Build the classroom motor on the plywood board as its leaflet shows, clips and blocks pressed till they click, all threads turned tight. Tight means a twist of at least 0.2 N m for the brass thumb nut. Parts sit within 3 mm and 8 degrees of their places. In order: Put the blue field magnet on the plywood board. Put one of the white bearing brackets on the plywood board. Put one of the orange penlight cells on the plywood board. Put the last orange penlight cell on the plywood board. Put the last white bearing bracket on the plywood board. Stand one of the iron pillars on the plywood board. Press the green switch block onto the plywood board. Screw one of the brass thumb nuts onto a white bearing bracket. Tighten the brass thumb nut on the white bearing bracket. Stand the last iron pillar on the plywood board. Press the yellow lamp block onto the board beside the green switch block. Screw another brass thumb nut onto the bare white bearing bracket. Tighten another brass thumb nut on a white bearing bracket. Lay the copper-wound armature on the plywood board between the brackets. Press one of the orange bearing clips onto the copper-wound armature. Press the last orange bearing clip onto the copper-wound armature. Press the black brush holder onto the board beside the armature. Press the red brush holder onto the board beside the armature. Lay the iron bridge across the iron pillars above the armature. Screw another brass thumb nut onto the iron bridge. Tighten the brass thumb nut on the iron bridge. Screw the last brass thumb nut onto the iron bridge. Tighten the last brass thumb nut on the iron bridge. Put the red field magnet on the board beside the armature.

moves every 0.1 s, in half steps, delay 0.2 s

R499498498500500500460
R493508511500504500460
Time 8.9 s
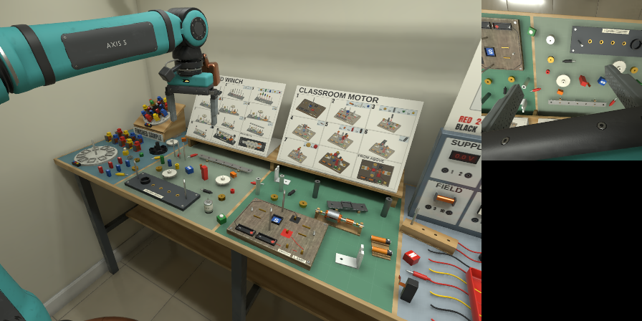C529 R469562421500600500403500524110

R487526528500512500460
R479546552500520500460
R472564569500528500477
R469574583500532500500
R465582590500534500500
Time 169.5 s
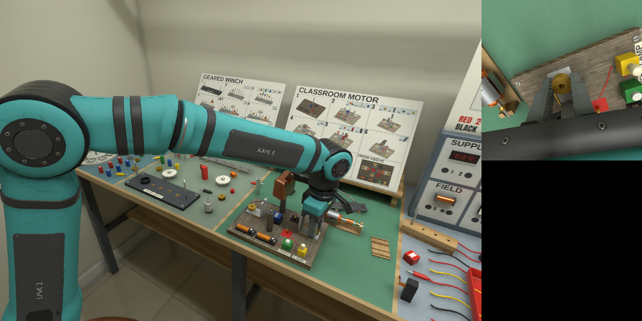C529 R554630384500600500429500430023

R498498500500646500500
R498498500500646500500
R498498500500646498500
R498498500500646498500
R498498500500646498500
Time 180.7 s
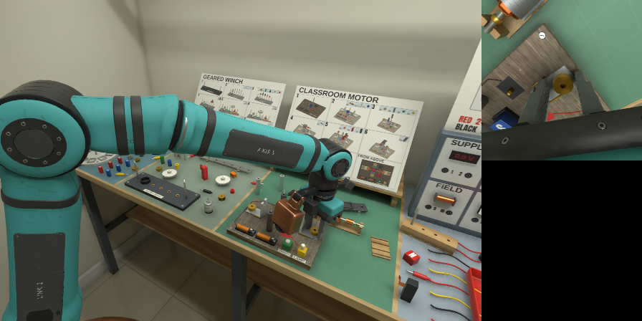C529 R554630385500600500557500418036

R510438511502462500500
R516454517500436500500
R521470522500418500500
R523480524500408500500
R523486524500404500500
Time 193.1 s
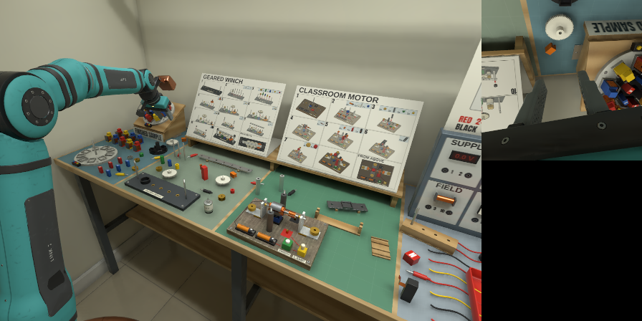C529 R416600532514583554403501523043

R490498491474410496500
R492498490475410494500
R494500490474410489500
R497500489474412487500
R499500489477412484500
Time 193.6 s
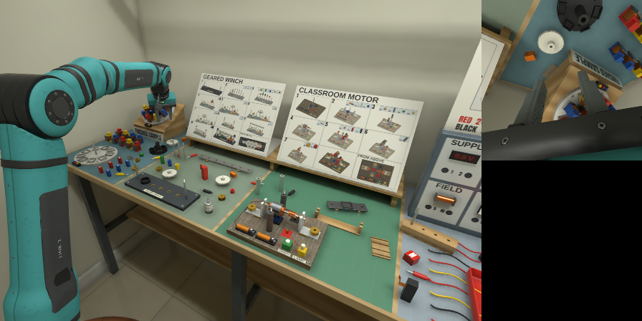C529 R414600531487592537407502462043

R501498490480412481500
R502498490483412477500
R504498493485412476500
R504498493488412474500
R505498495492412473500
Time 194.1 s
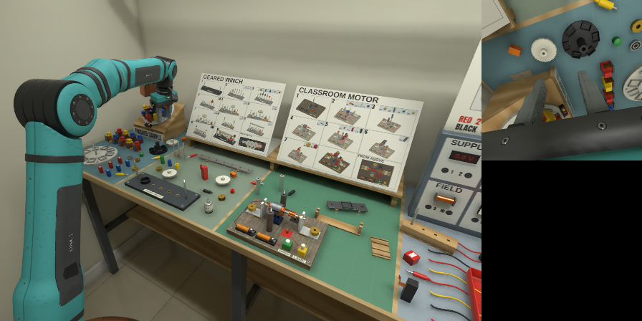C529 R414600529483598512448501415043

R507498498497412472500
R507496498499414473500
R506496500503414472500
R508496502507414473500
R507496504511414474500
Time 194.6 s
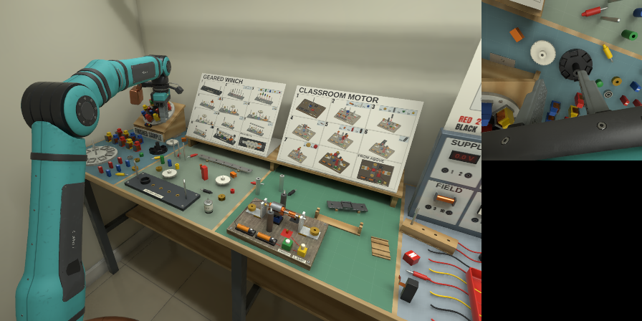C529 R415600529499600501508501400043

R505496505513414474500
R503492511514426479500
R503490521512442485500
R511506530508464492500
R520534536
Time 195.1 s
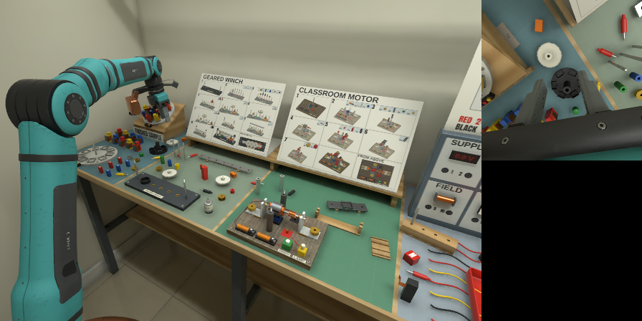C529 R416600530514598512564500423043

R532564545
R539578549
R542584554
R542584556
R538574553
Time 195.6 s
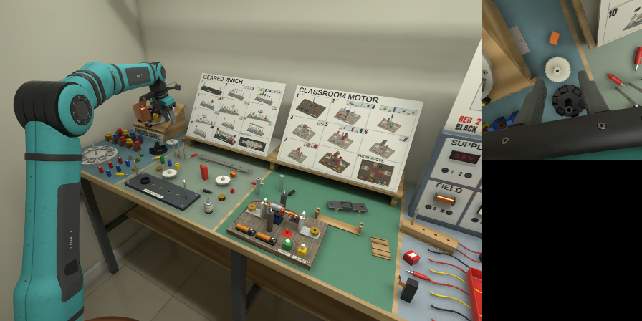C529 R420606537515597518575500434043

R533560548
R523536533
R513518516
hold
hold
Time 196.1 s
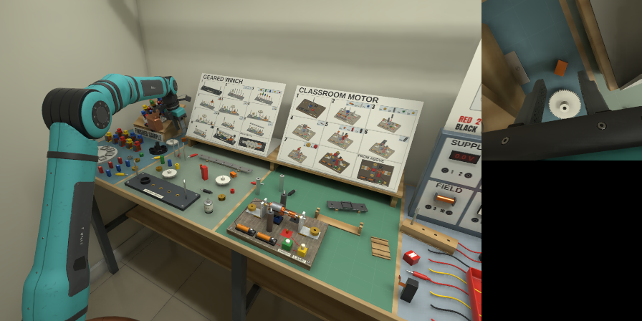C529 R428623549515597517575500434043

hold
R500514500500500500497
R501532502
R501544502
R503546503
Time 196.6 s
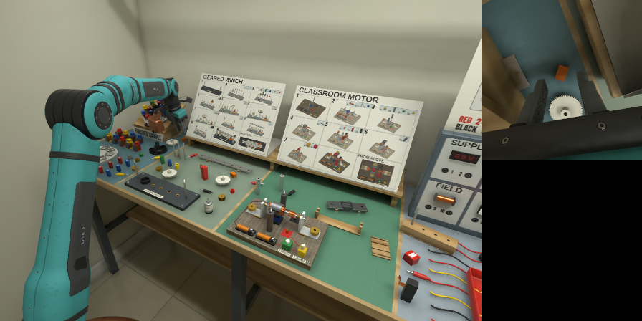C529 R429625549515597518575500434040

R504538501
R504530501
R502520500
hold
hold
